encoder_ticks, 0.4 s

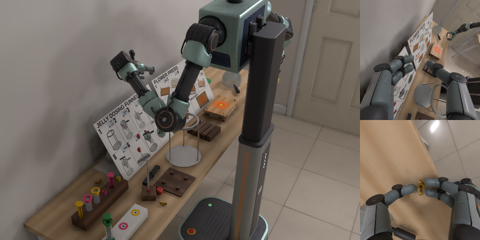R joints -38 50 45 112 -28 133, 79 -694 4, 19 -10 -98, -86 45 -22, 18, tips 0 -18 129, 12 17 131, -12 17 131. L joints 2 30 124 83 -92 63, 399 133 387, 6 -80 -59, -89 -32 34, 25, tips 0 22 145, 12 -20 146, -12 -21 146. Torso joints 914. Base. Camera -539 1473 1229, 41 -72 -56, -87 -50 1
1620,2616,2563,3317,1731,3559,18,0,-18,129,12,17,131,-12,17,131,2071,2386,3456,2993,1002,2759,25,0,22,145,12,-20,146,-12,-21,146,914,0,0,2048

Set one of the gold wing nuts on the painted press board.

1620,2615,2564,3314,1733,3562,8,0,-13,129,12,12,131,-12,12,131,2071,2385,3456,2993,1002,2759,26,0,22,145,12,-20,146,-12,-21,146,914,0,0,2048
